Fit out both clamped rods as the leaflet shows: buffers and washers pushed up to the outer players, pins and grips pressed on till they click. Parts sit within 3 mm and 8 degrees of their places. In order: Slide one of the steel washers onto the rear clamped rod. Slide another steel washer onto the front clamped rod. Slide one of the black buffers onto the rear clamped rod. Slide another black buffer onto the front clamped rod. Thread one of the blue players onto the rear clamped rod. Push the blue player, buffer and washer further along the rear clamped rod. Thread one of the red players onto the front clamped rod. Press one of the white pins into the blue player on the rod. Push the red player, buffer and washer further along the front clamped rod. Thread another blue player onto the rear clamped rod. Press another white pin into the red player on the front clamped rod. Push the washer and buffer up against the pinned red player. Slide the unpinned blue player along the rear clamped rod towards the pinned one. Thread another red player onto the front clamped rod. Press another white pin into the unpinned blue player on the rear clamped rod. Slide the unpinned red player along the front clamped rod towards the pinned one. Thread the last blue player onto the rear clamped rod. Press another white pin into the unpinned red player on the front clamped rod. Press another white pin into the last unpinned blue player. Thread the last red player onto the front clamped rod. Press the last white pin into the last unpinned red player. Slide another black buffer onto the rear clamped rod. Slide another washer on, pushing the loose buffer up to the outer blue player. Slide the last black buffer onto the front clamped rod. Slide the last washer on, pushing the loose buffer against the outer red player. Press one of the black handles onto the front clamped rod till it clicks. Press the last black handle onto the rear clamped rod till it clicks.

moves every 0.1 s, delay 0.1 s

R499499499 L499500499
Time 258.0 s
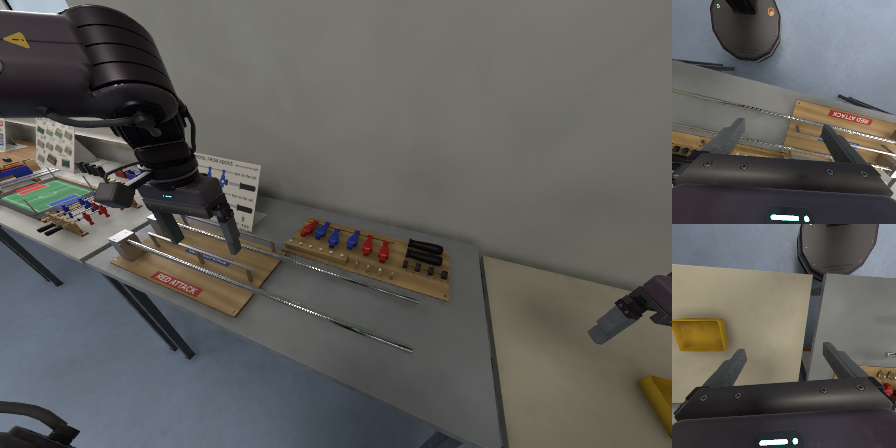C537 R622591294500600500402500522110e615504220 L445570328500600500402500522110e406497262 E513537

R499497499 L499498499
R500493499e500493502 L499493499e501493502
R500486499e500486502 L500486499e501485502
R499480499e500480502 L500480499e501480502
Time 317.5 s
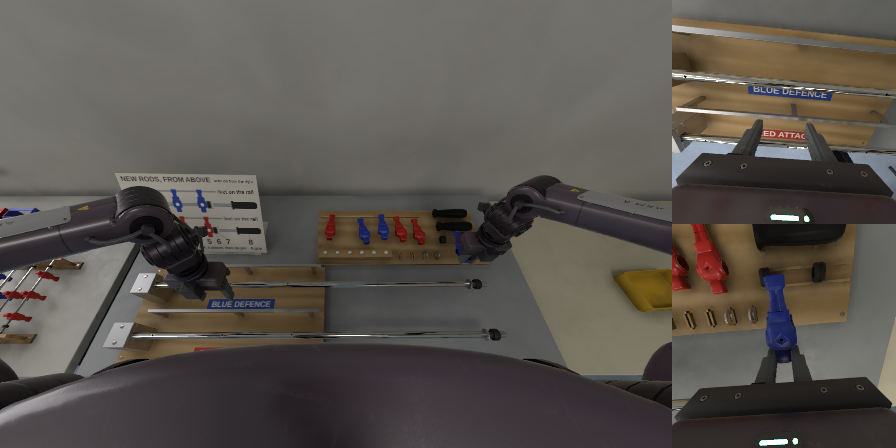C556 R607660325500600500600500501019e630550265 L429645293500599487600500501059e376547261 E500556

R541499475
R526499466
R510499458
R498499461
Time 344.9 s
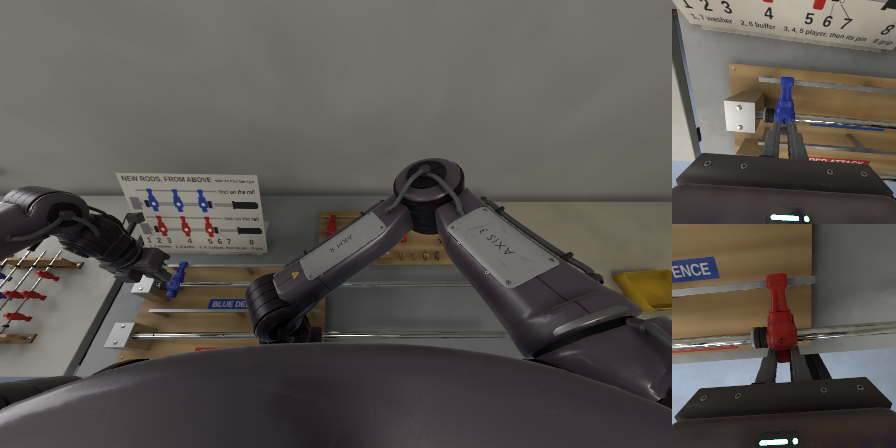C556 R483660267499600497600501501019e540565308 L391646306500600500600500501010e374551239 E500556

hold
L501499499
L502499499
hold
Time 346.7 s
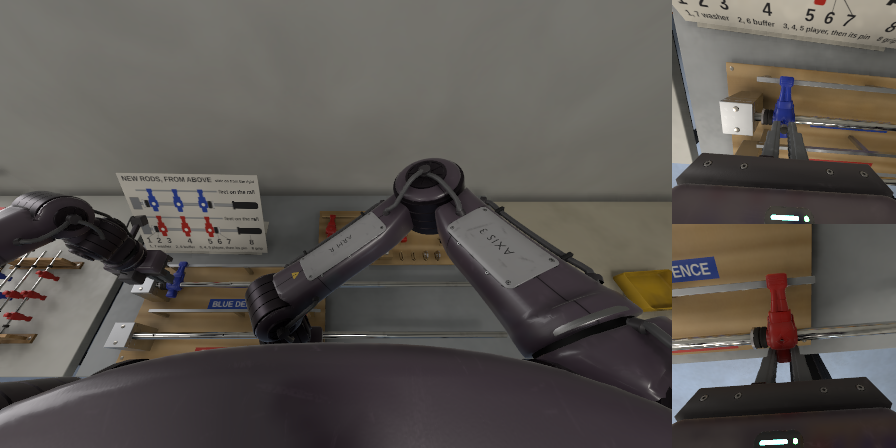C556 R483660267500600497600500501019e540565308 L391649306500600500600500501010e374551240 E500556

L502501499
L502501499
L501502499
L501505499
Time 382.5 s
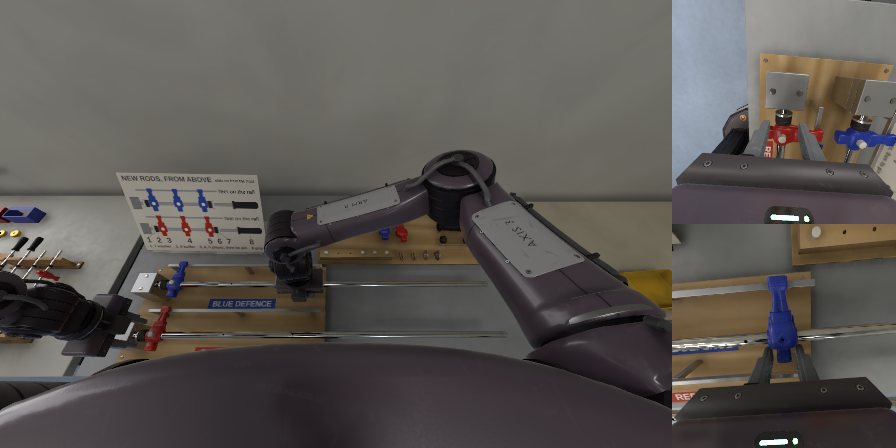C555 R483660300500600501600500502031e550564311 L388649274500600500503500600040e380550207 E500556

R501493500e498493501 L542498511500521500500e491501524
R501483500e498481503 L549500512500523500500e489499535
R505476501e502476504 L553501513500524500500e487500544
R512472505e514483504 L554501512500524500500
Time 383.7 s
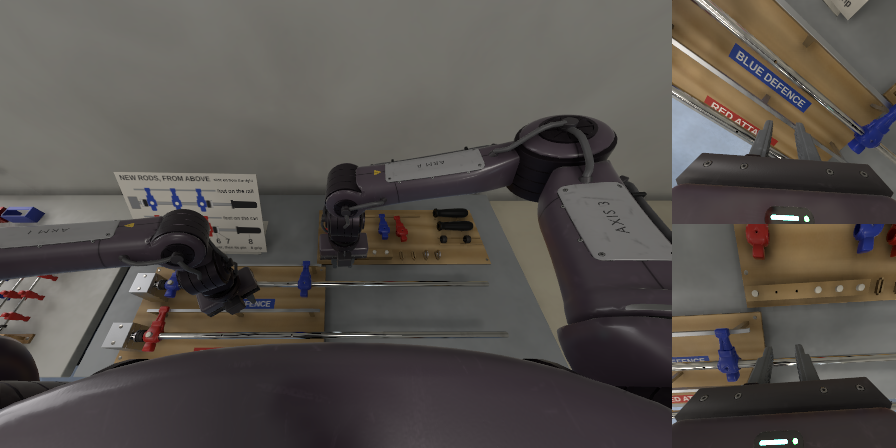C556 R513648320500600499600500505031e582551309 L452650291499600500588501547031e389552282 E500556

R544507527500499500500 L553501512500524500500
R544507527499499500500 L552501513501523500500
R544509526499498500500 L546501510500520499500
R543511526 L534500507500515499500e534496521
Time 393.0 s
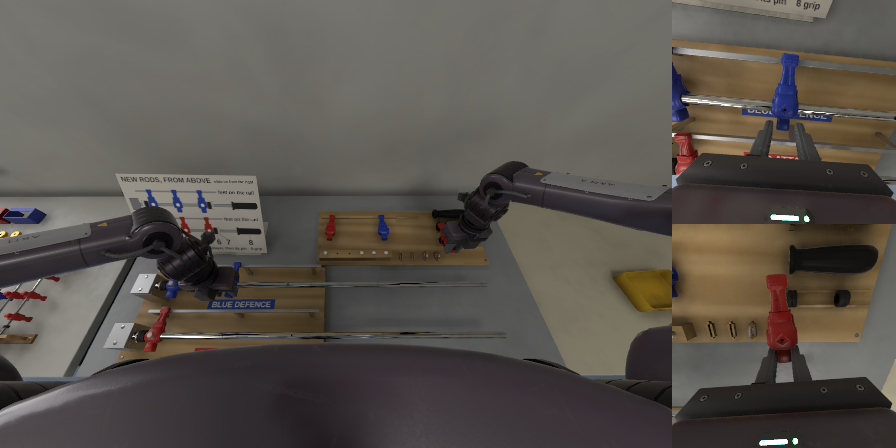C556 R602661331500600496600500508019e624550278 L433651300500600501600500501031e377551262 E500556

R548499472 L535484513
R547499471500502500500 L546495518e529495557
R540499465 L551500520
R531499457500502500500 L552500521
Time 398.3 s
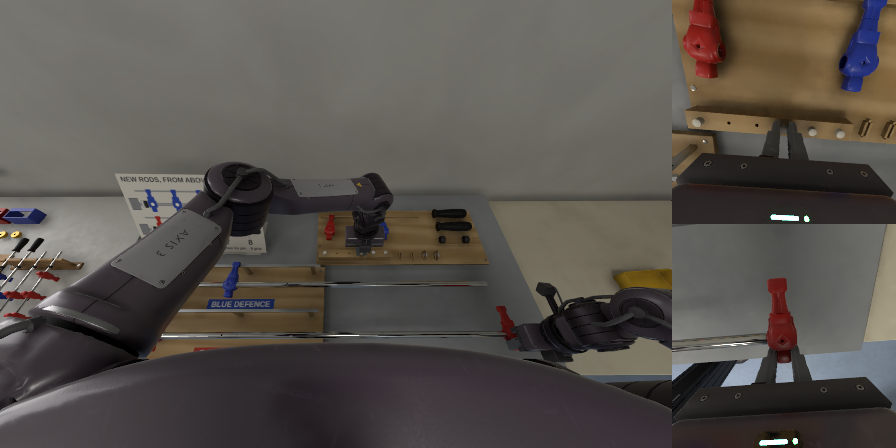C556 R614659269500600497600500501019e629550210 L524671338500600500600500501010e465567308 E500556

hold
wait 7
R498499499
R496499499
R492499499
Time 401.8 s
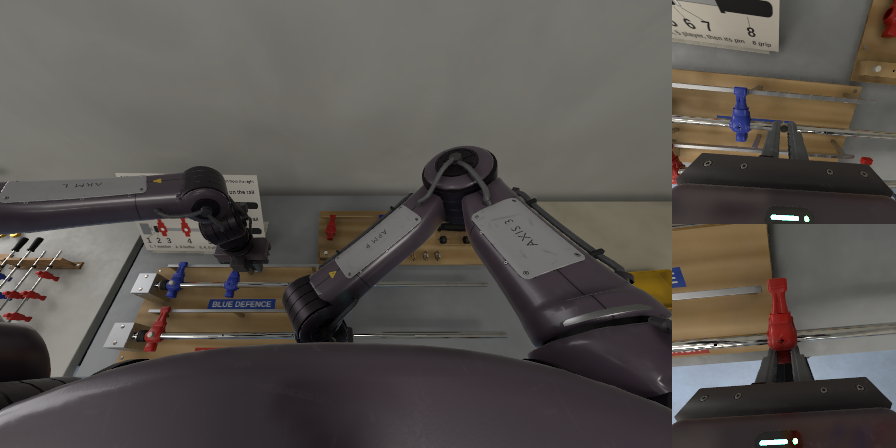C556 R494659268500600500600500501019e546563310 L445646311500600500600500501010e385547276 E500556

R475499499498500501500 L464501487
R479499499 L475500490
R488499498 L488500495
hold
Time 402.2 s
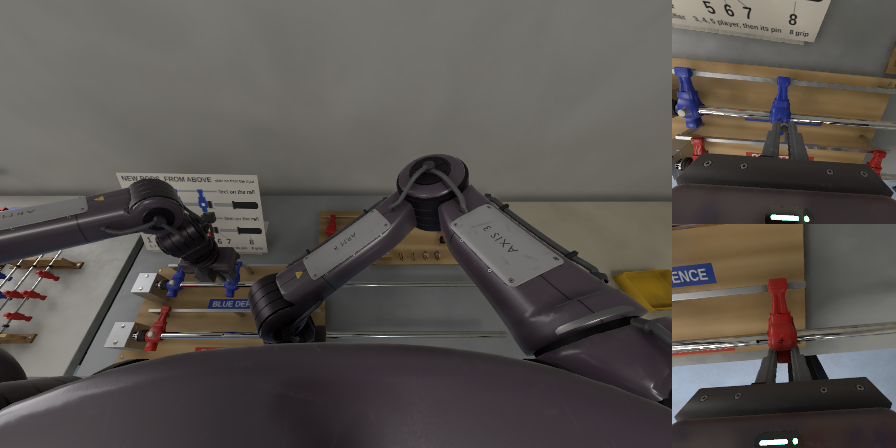C556 R483659268500600499600500501019e539564308 L431646306500600500600500501010e379548264 E500556

R500499499 L501499499
hold
hold
hold
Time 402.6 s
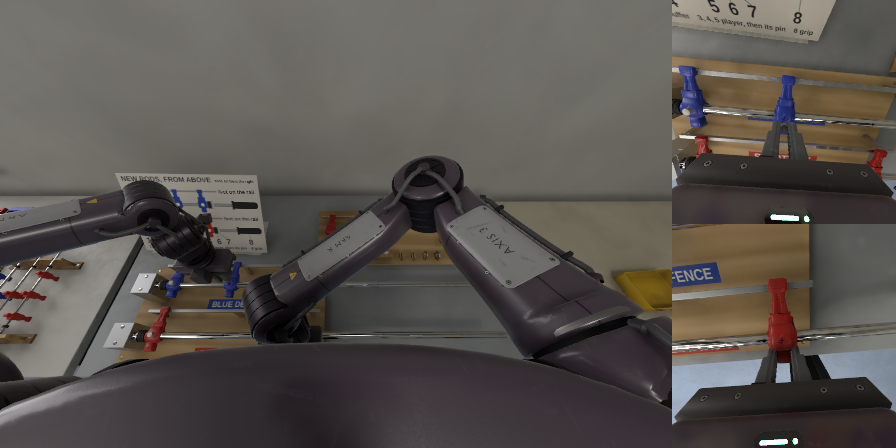C556 R483659268500600499600500501019e539564308 L431646306500600500600500501010e378548263 E500556

hold
L502499500
hold
hold
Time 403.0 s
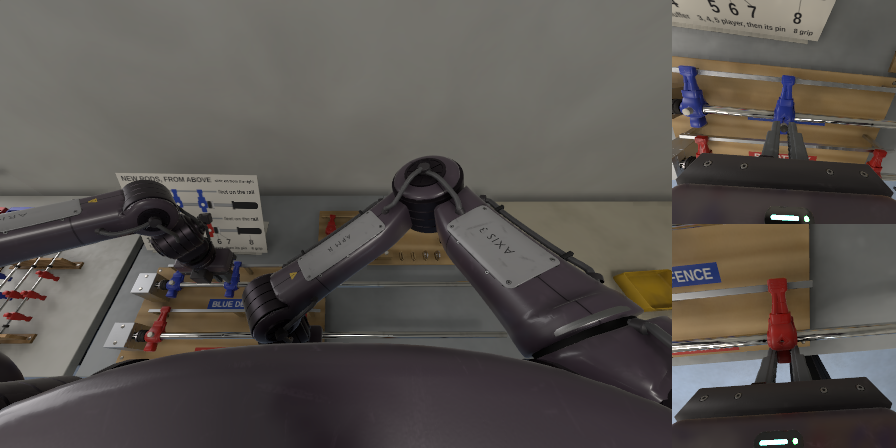C556 R483659268500600499600500501019e539564308 L431646306500600500600500501010e378548264 E500556

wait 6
L501499499503500497500
L501499499505500495500
R500499499499499500500 L501499498503500496500
hold
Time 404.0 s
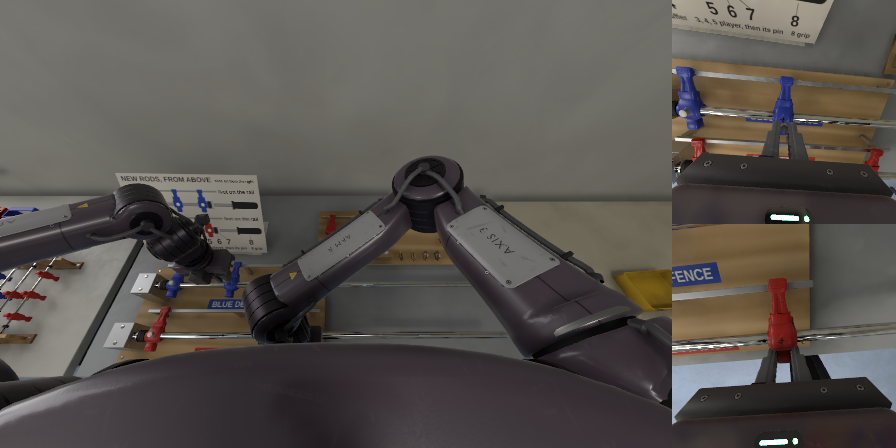C556 R483659268500600499600500501019e539564308 L431646306504600504600496501010e376549258 E500556

hold
hold
R500499499499500500500
hold
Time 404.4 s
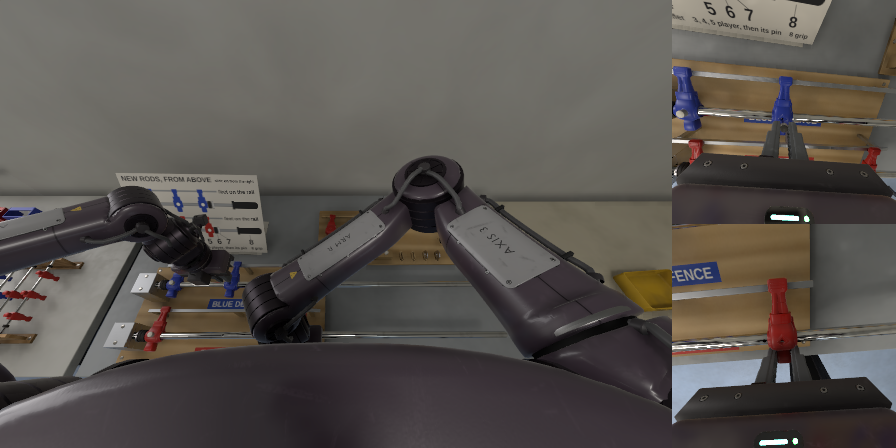C556 R483659268500600498600500501019e539564308 L431646306505600504600495501010e376549258 E500556

hold
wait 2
L500502499
L500505499
L500505500
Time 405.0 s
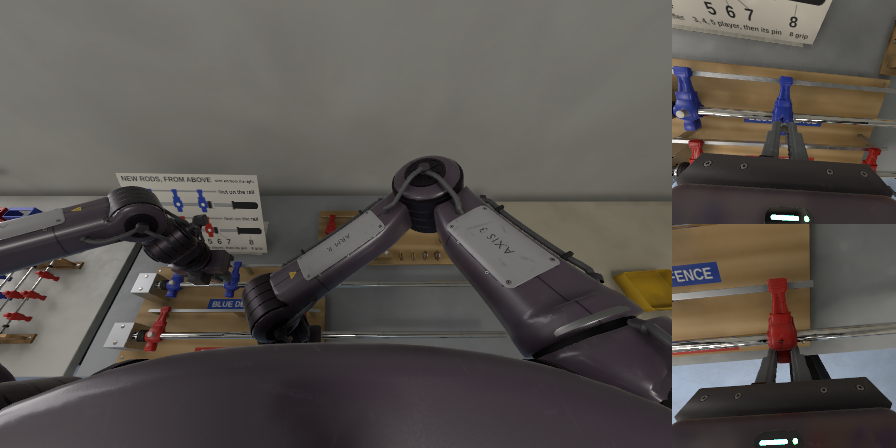C556 R483659268500600498600500501019e539564308 L431647306505600504600495501010e376549258 E500556

L501503500
L501502499
L501502499
hold
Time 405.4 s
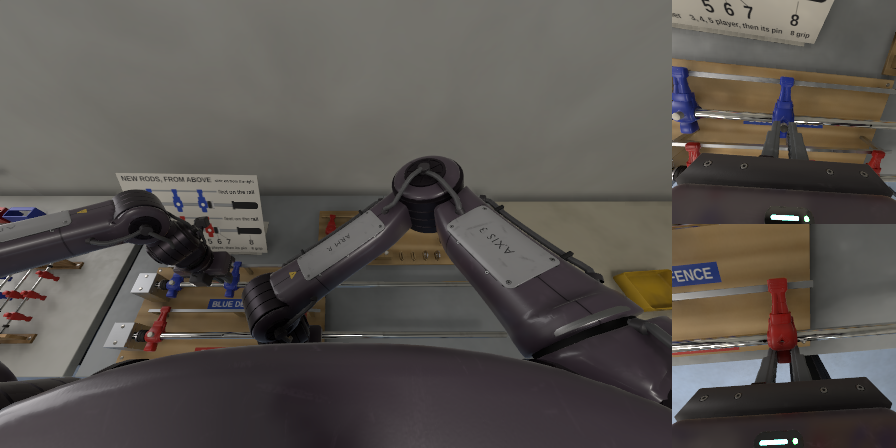C556 R483659268500600498600500501019e539564308 L431649306505600504600495501010e377549259 E500556

hold
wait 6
L501501499
L501503499
L501505499
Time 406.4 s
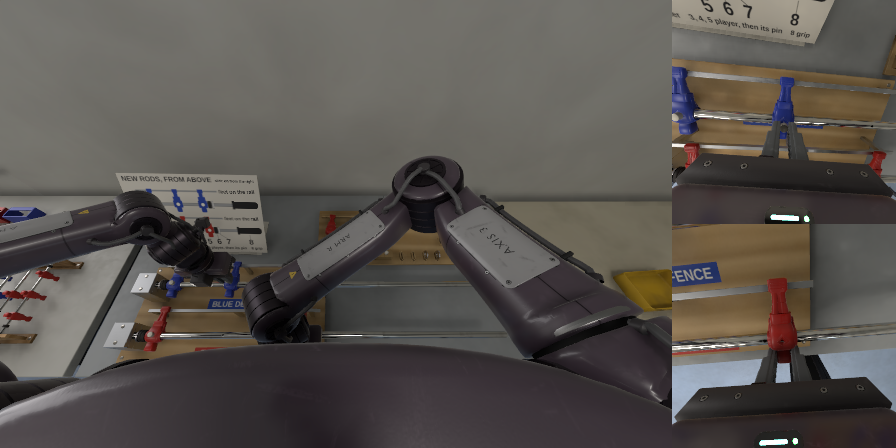C556 R483659268500600498600500501019e539564308 L431650306505600504600495501010e377550259 E500556

L501507499
L501509499
L501510499
L501511499
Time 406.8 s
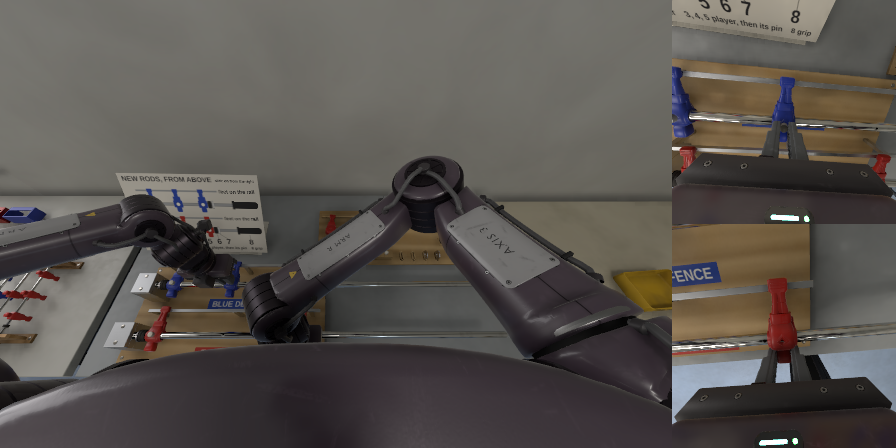C556 R483659268500600498600500501019e539564308 L431652306505600504600495501010e377550261 E500556

L501512499
L501508499
hold
R501499499
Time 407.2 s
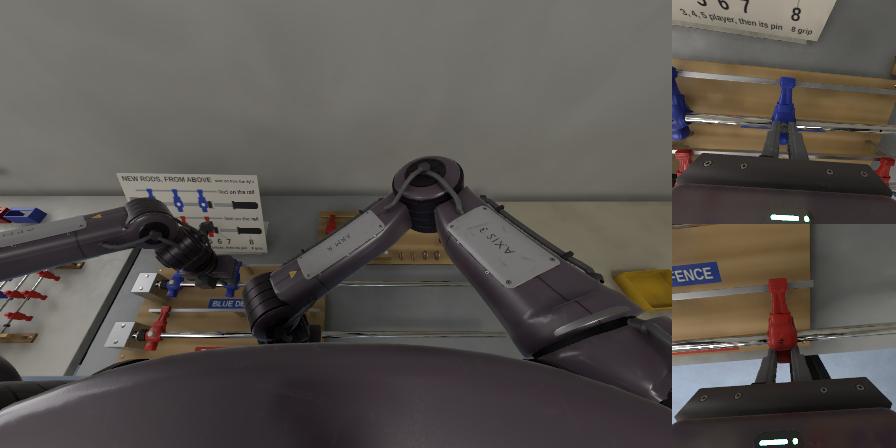C555 R483659268500600498600500501019e539565309 L431654307505600505600495501010e377551262 E500556

hold
L500507499
L500503499
L500499499
hold
L501498499
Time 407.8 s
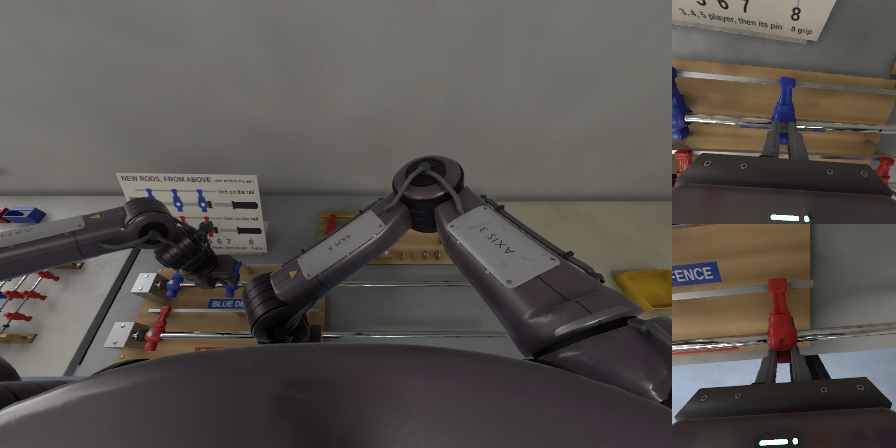C556 R483659268500600498600500501019e539564308 L431653306505600504600495501010e377551260 E500556

hold
hold
R501500499499500500512
hold
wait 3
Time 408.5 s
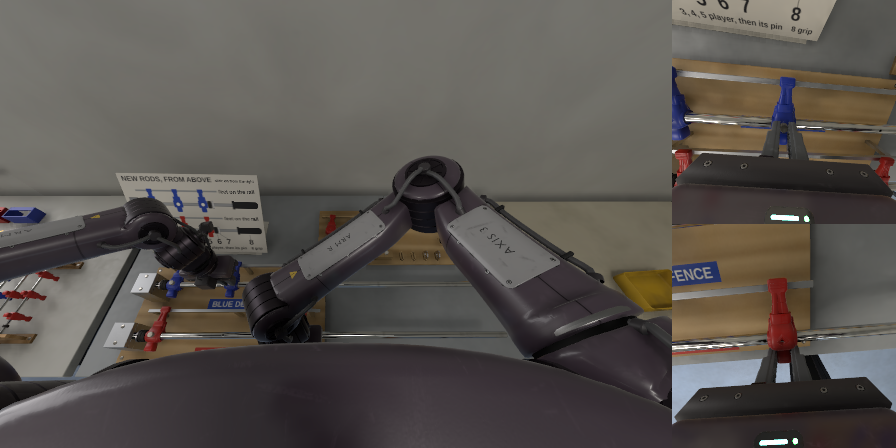C556 R483659268500600498600500501030e539564308 L431654306505600504600495501010e377551260 E500556

hold
hold
hold
L500498499501500500514
hold
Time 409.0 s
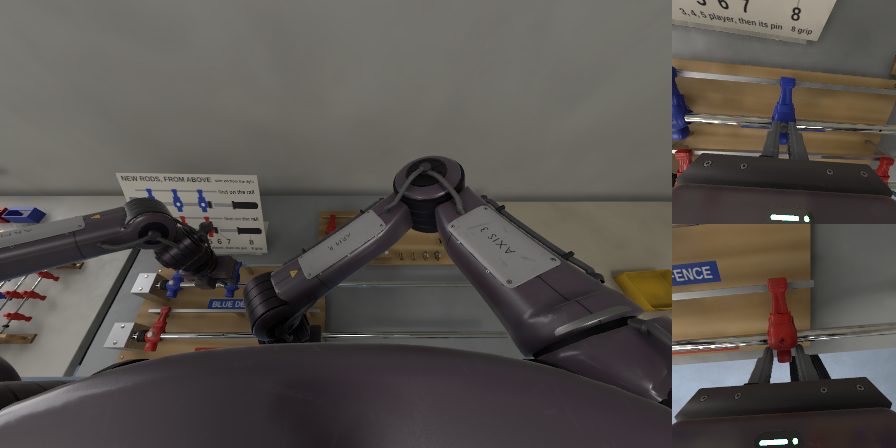C556 R483659268500600497600500501031e540565308 L431654306505600505600495501010e377551260 E500556

L500498499500500500500
hold
hold
R501499499
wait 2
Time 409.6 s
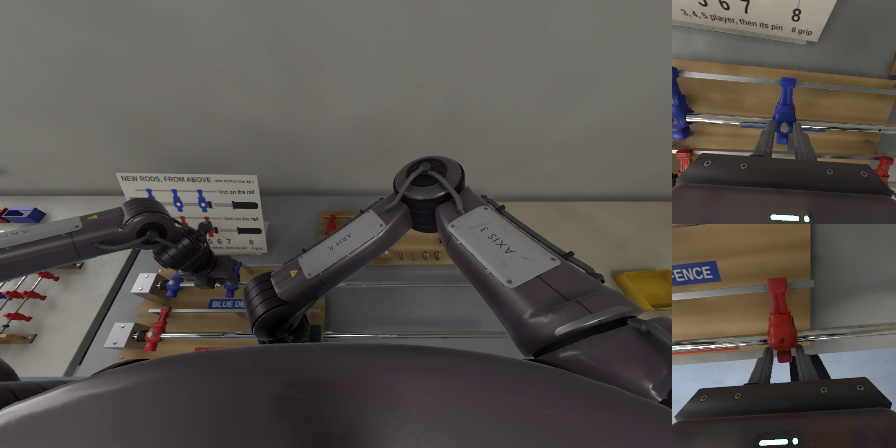C556 R483659268500600497600500501031e540565308 L431653306505600505600495501024e377551260 E500556

R501494499
R501484499e499488502
R504476503e502475505
R510473510e510470507
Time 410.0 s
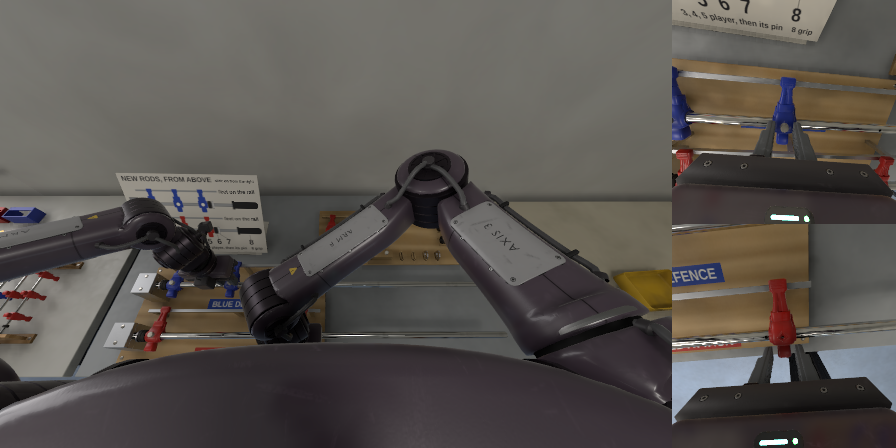C556 R484653268500600497600500501031e540559309 L431653306505600505600495501024e377551260 E500556

R517479521e521468508 L503495498e500496503
R526490533e531470508 L506486496
R531498540501500500500 L515483489498500501500
R532500541 L528490479495500501500
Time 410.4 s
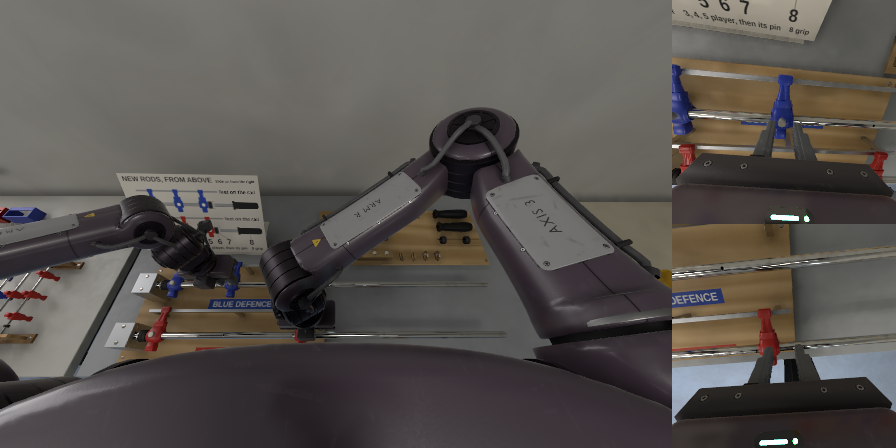C556 R493648282500600498600500501031e553548312 L434650304505600503600495501024e378549261 E500556

R532500541 L537497471493500501507
R532500541 L542500467492500501500
R532501540 L544501466492500502500
R532500541e533488495 L544501465492500502500
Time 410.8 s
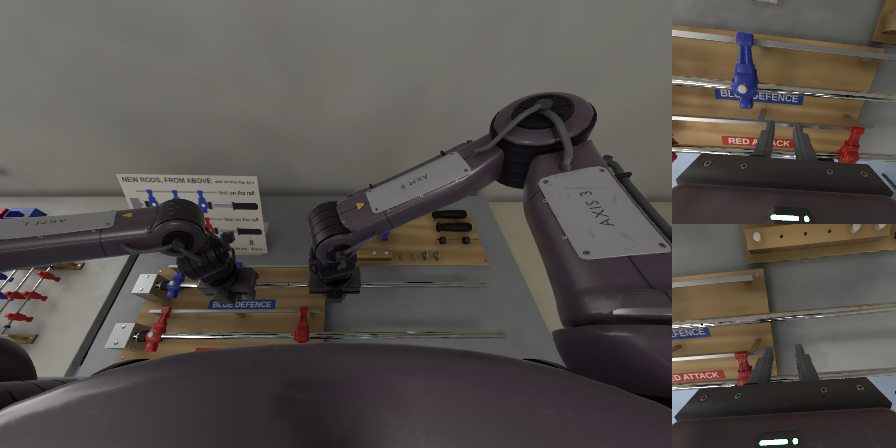C556 R507649300500600498600500501031e571544312 L451649291503600492600497501031e385550277 E500556

R532500541501500500500 L544501465492500501500
R531501541 L544501465492501501500
R531503541 L544502465492501501500e543512540
R532505541 L543502467492500501500e547512535
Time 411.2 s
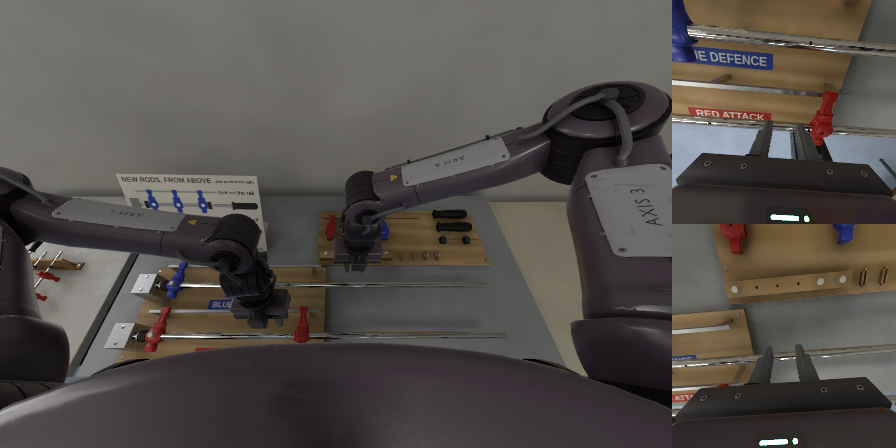C556 R520649319500600499600500501031e582540309 L470650276501598480600499501031e402555296 E500556

R532508540501500500500 L537501471493500501500
R531511540 L528500478495500500500
R530513538 L517500486497500500500
R528514538501500500500 L506500493
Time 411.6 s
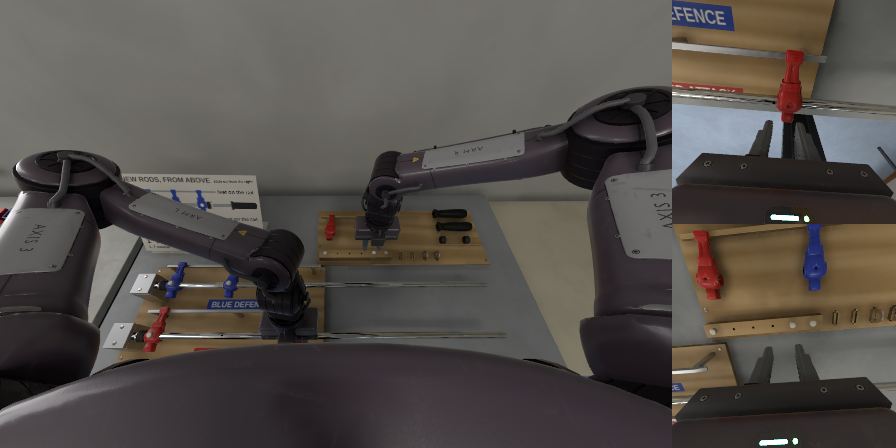C556 R535654339500600499600500501031e586542307 L483650266500596472600501501031e416559304 E500556

R527516538
R526517536e497516503
R520518527e495520503
R511520514e493519502
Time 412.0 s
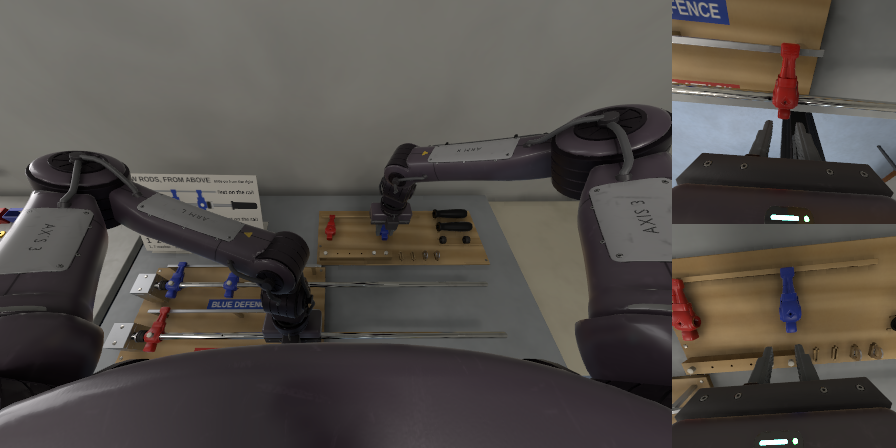C556 R544662352500600499600500501031e586548308 L483650266500596472600500501031e417560304 E500556

R504515504e493512502
R501506499
hold
hold
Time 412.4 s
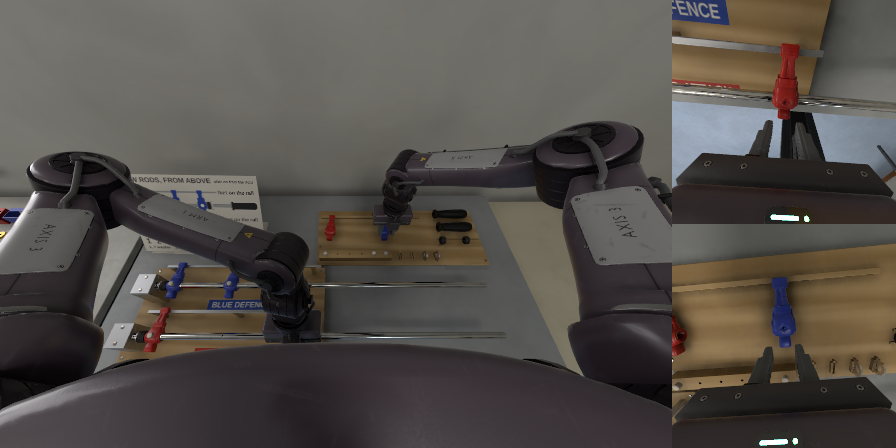C556 R546666354500600500600500501031e585552308 L483650266500596472600500501031e417560304 E500556

hold
R501507500 L499506500
R501515501 L499513500
R501519500500499500500 L499518499
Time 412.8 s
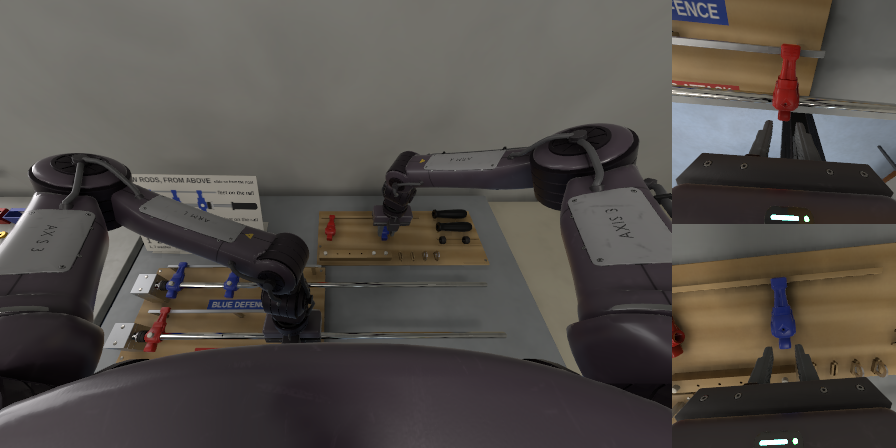C556 R546670354500600500600500501031e584554309 L482653266500596472600500501031e417561304 E500556

R500518500 L499519499
R500514499501500500500e497516499 L499514499
R501509498e499513499 L500508498
Re499508500 L501504499
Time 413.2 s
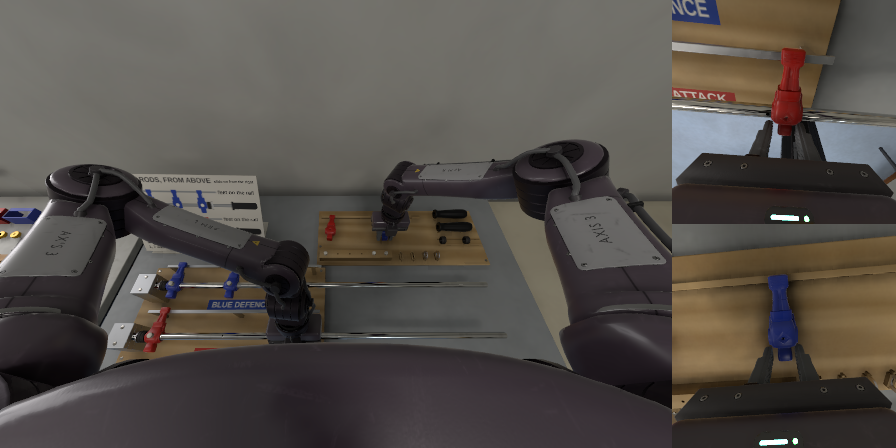C556 R546676354500600500600500502031e583559308 L482659266500596472600500501031e417565303 E500556

R500500499 L500501499
hold
R499499499500500500480 L500500499500500500483
L500500499
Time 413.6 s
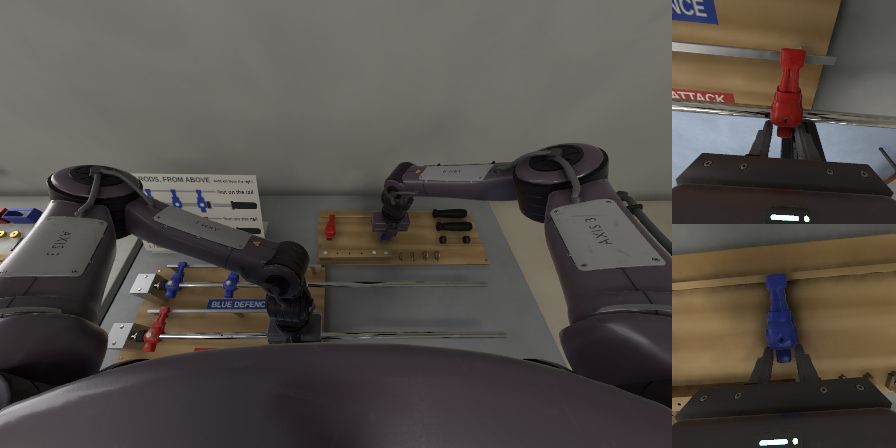C556 R546676354500600500600500502031e583559308 L482660266500596472600500501031e417565303 E500556

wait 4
L500499499500500500493
L500499499500500500504
hold
hold
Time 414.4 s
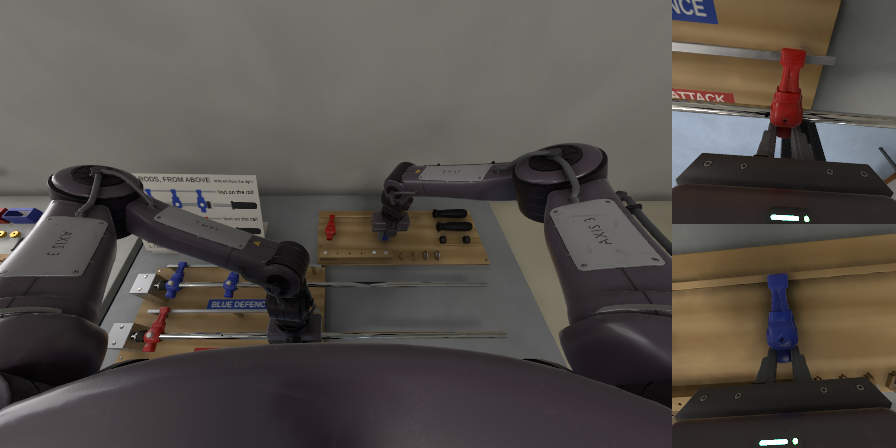C556 R546676354500600500600500502019e583559308 L482659266500596472600500501019e417565303 E500556

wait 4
L490500499
L479500499
L466500499
L456499499
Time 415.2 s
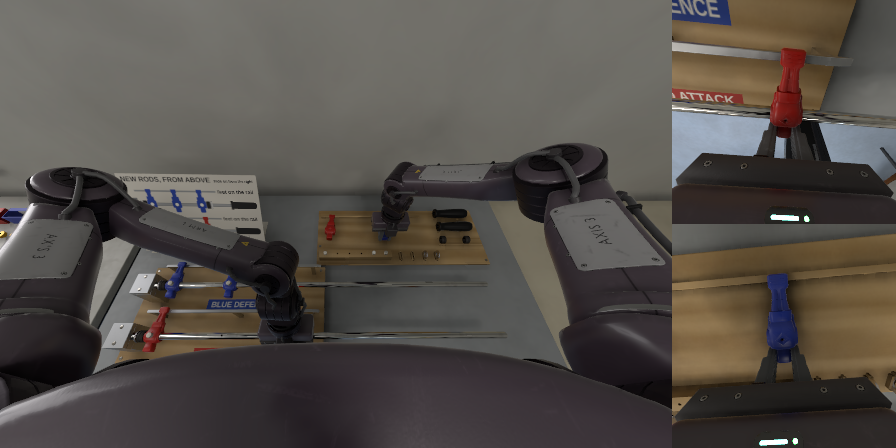C556 R546676354500600500600500502019e583559308 L471659266500596472600500501019e408563299 E500556

L451500499e452484467
L450500499e454484461
L454499499e458490456
L459499499e466494456
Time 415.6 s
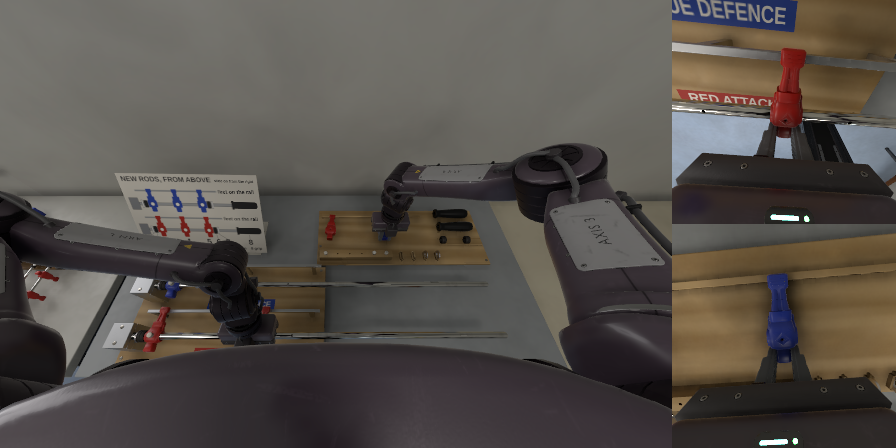C556 R546676354500600500600500502019e583559308 L453659266501596472600500501019e388557281 E500556

L470500499
L482500499
L492499499
L498499499
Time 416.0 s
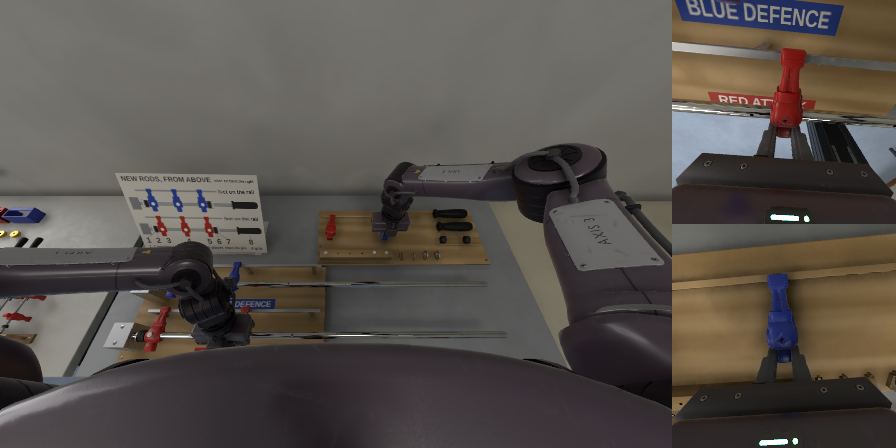C556 R546676354500600500600500502019e583559308 L443660265500596472600500501019e382556271 E500556

hold
hold
hold
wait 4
L492500499
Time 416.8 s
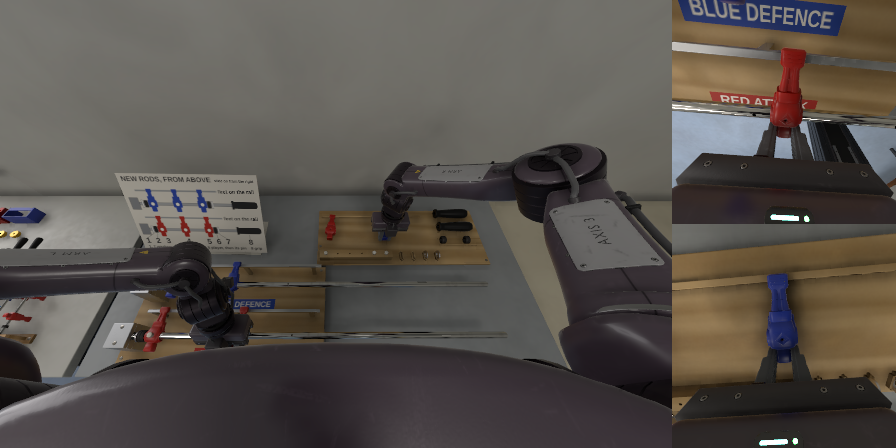C556 R546676354500600500600500502019e583559308 L443660265500596472600500501019e381556271 E500556

L484500499
L482499499
L483499499
L488500499
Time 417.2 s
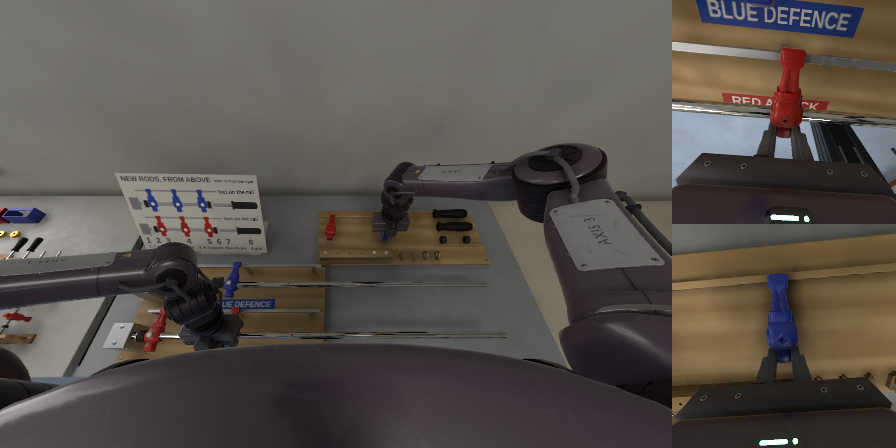C556 R546676354500600500600500502019e583559308 L436660265500596472600500501019e378554262 E500556

L494500499e496502490
L498499499
hold
hold
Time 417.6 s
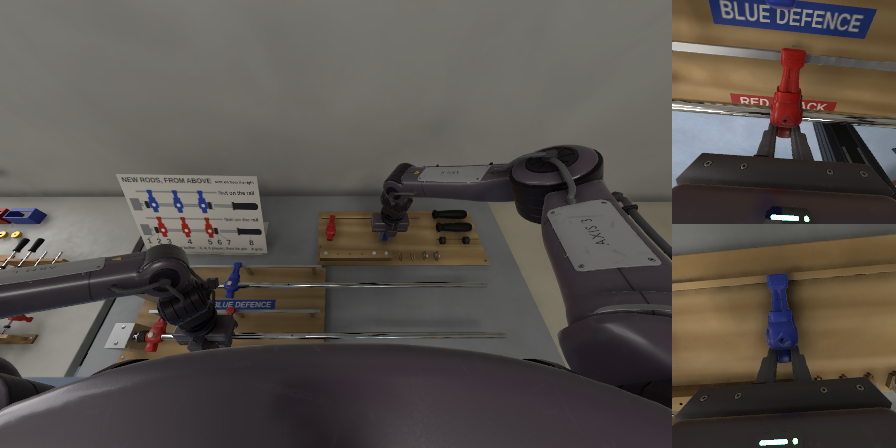C556 R546677354500600500600500502019e583560308 L434661265500596472600500501019e377556259 E500556

hold
R501491499 L500499499501500500512
R502481499
R505471497
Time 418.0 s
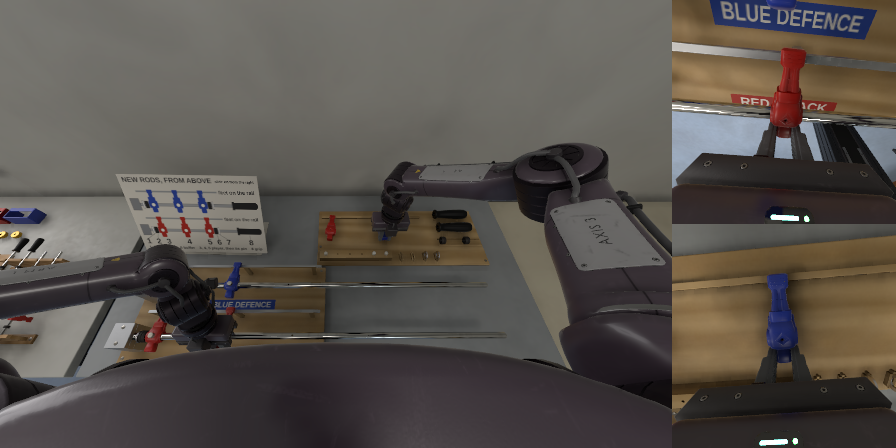C556 R546673354500600500600500502019e585558308 L434660265500596473600500501020e377556258 E500556

R510466494
R524474488
R537486482
R546494478
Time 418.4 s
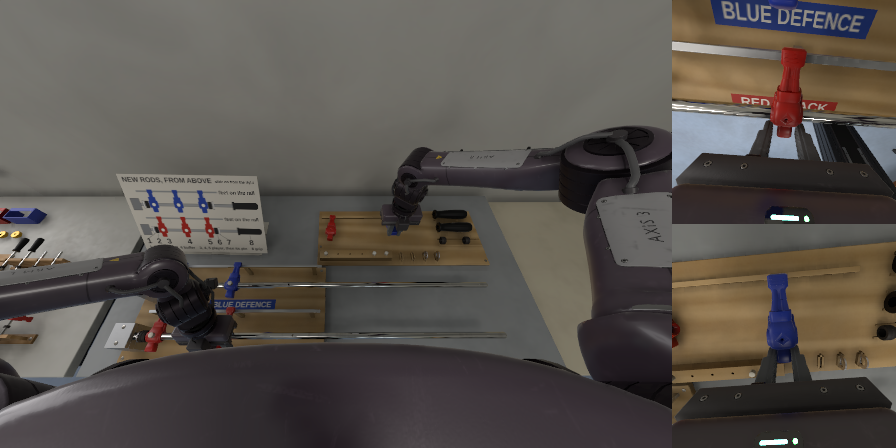C556 R556662350500600500600500502019e597550304 L434661265500596473600500501031e377556258 E500556

R549497477 L502498499
R549499476e538502472 L501489499
R548499477 L501479500
R548499477e532505469 L505473505
